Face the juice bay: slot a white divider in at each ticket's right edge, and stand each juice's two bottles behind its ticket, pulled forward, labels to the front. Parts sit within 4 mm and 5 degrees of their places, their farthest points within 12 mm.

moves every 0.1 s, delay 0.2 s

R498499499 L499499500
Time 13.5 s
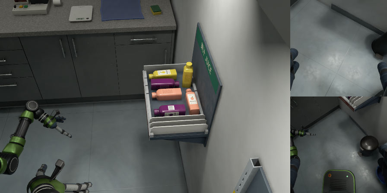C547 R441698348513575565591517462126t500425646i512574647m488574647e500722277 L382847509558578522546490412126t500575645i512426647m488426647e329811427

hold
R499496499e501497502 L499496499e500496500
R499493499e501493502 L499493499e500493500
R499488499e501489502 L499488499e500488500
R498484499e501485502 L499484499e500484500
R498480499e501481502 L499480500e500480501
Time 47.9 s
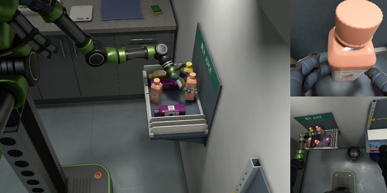C547 R443598395561575525519517403126t500425646i512574647m488574647e416622306 L560769520575565485481499402045t500544645i512481646m488483646e440716522

L499500500503498499500
L499502499506496498500
L499507499506496498500i500524489m500520491
L499510500
L498511501
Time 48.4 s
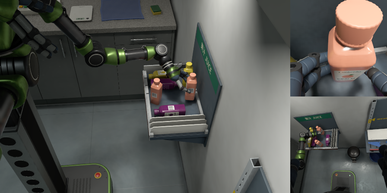C547 R443598395561575525519517403126t500425646i512574647m488574647e417622306 L560770519576564489483503401045t500544645i512481646m488483646e438717520

L498510501
L499506501
hold
hold
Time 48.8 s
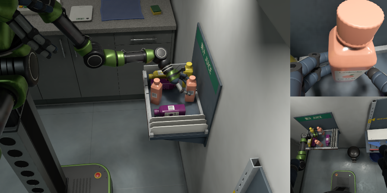C547 R443598395561575525519517403126t500425646i512574647m488574647e417622306 L560773519576564492485506401045t500544645i512481646m488484645e439717520

hold
hold
Lt500518500i500488500m500489500
Lt500524498i500489500m500491499
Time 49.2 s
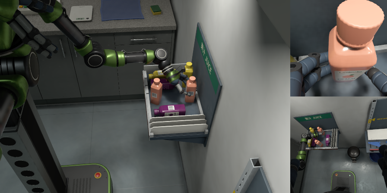C547 R443598395561575525519517403126t500425646i512574647m488574647e416622306 L560774519576564492485506401045t500544645i512481646m488484645e439717520

Lt500528495m500492498
L498501501t500517496i500487500m500488500
Lt500500501i500492500m500489501
Lt500492503m500492502
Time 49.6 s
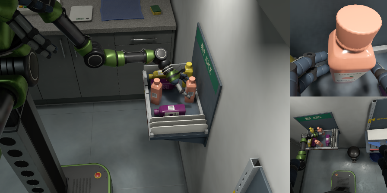C547 R442598395561575525519517403126t500425646i512574647m488574647e417622306 L560773519576564492485506401077t500568643i512472646m488476644e439717520

Lt500490503i500499501m500497502
hold
hold
hold
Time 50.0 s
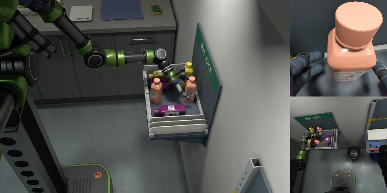C547 R443598395561575525519517403126t500425646i512574647m488574647e417622306 L560774519576564492485505401080t500562645i512465646m488467646e439717520

hold
L484493501t500491500i500508500m500508500
L470488502500500501500t500488500i500512500m500512500
L464484503499499506500t500488500i500512500m500512500
L467482502498498511500t500488500i500513500m500512500
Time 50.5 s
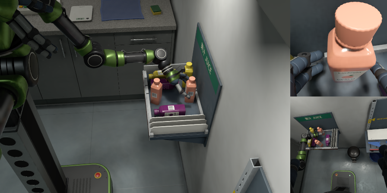C547 R443598395561575525519517403126t500425646i512574647m488574647e417622306 L558773519576564491485505401070t500557646i512469647m488470647e435719519

L473480498497496517500t500488500i500507500m500505500
L477479492497496521500t500488500i500506500m500505500
L481480478497496523500t500488500i500505500m500504500
L483482464497495524500t500488500
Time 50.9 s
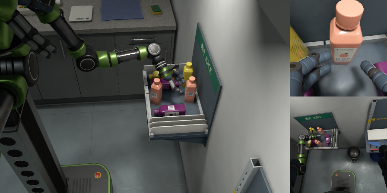C547 R442598395561575525519517403126t500425646i512574647m488574647e417622306 L547767519567573492487501401043t500542646i512482647m488482647e429721518

L486490448498495522500t500488500
L490497438499495520500t500488500
L494505432500495519500t500488500
L498509431501495518500t500498499i500502499m500502499
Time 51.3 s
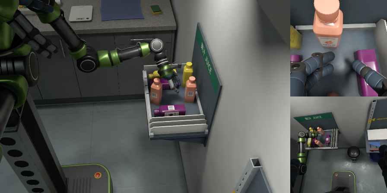C547 R443598395561575525519517403126t500425646i512574647m488574647e417622306 L541763504544590493493496400023t500526646i512486647m488486647e432720514

L501514434502494518500t500491497i500508497m500508497
L503518439503493519500t500497500i500500499m500501500
L503520454503493518500t500490497i500505498m500505498
L502519471502494515500t500485494i500509496m500509496
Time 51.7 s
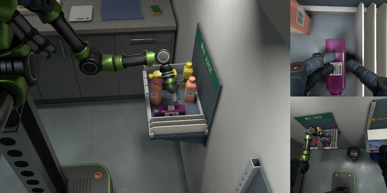C547 R442598395561575525519517403126t500425646i512574647m488574647e417622306 L541767484527596497500497400012t500518644i512490645m488489645e441716506

L500513486501496510500t500501501i500498501m500497501
Lt500504503i500494502m500493502
hold
Lt500503502
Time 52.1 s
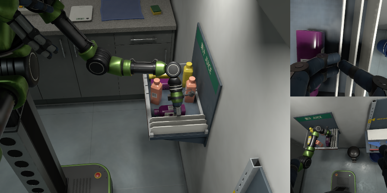C547 R443598395561575525519517403126t500425646i512574647m488574647e416622306 L542773474511599501507500400001t500510642i512493644m488492644e449712503

hold
hold
hold
hold
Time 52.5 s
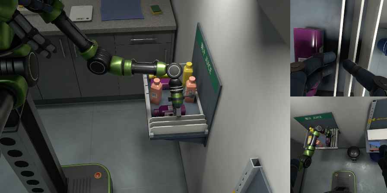C547 R442598395561575525519517403126t500425646i512574647m488574647e417622306 L541773474510599501507500400013t500516646i512486646m488486646e449712503

L500500502
hold
hold
hold
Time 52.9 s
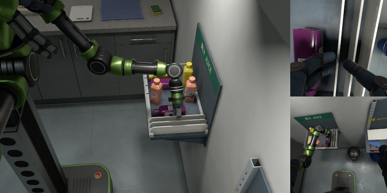C547 R443598395561575525519517403126t500425646i512574647m488574647e417622306 L542773474510599501507500400013t500516646i512486646m488485646e449712503

hold
L499507500
L499515500500500499500
L499518501
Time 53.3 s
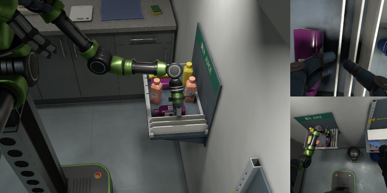C547 R443598395561575525519517403126t500425646i512574647m488574647e417622306 L542774474510599501507500400013t500516646i512486646m488485646e449711503

L499515501
L499509501
hold
hold
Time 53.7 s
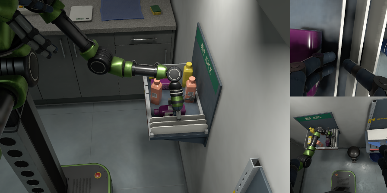C547 R443598395561575525519517403126t500425646i512574647m488574647e417622306 L542779474511599501507500400012t500515646i512486646m488485646e450711503

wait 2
Lt500495500i500504500m500504500
hold
Lt500495500
Lt500495500i500504500m500504500
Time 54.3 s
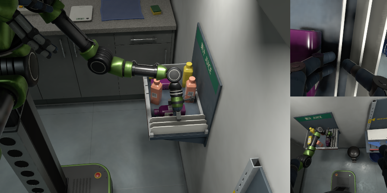C547 R443598395561575525519517403126t500425646i512574647m488574647e417622306 L542779474511599501507500400008t500513645i512488646m488487646e450711502

Lt500495500i500504500m500504500
Lt500499500i500499500
Lt500494497i500504498m500503498
Lt500482490i500514494m500512494
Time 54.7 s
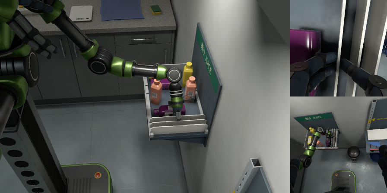C547 R443598395561575525519517403126t500425646i512574647m488574647e417622306 L542779474511599501507500400001t500509646i512490647m488490647e450711502

L499499501t500472482i500523489m500521489
Lt500471480i500525487m500524488
Lm500523488
hold
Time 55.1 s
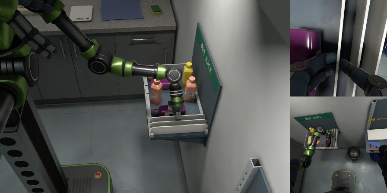C547 R443598395561575525519517403126t500425646i512574647m488574647e417622306 L542779474511599501507500400000t500506644i512491646m488491646e450711502

Lt500473482
hold
hold
hold
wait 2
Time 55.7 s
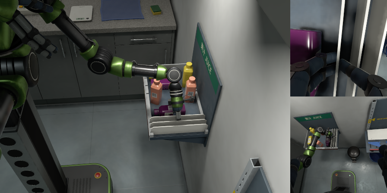C547 R443598395561575525519517403126t500425646i512574647m488574647e417622306 L542779474511599501507500400000t500506644i512491646m488491646e450711502

L498498501
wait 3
L499492500
L498484500
L495472500
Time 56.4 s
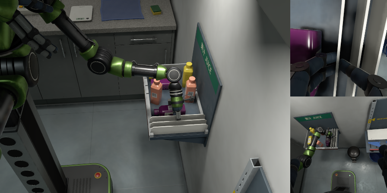C547 R443598395561575525519517403126t500425646i512574647m488574647e417622306 L542778474511599501507500400000t500506644i512491646m488491646e449711503

L489462500500499500500
L483451501501498499500
L478445504502496498500t500473483i500525486m500524487
L477443513503495497500
